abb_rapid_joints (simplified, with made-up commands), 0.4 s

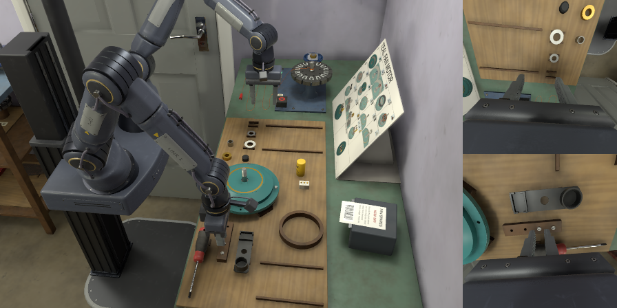R joints 0 31 -19 111 -17 34 -2, 417 -308 52, 1 0 -100, 0 -100 0, 17. L joints 8 33 20 96 -35 62 -62, 484 193 147, 0 0 -100, -100 0 0, 60. Torso joints 529. Base. Camera 605 -986 958, -15 74 -66, 99 15 -6
T_ROB_R: MoveAbsJ [-0.2,31.2,-19.0,110.9,-17.1,34.5,-1.8], v10, fine, tool0;
T_ROB_R: g_MoveTo 16.7;
T_ROB_L: MoveAbsJ [8.5,32.7,20.4,95.7,-35.3,62.0,-61.7], v10, fine, tool0;
T_ROB_L: g_MoveTo 59.6;
Set_torso [529.1];
Set_base [0.0,0.0,0.0];

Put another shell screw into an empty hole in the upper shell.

T_ROB_R: MoveAbsJ [0.0,31.9,-18.9,110.9,-17.1,33.7,-1.7], v10, fine, tool0;
Set_base [0.0,-0.2,0.0];
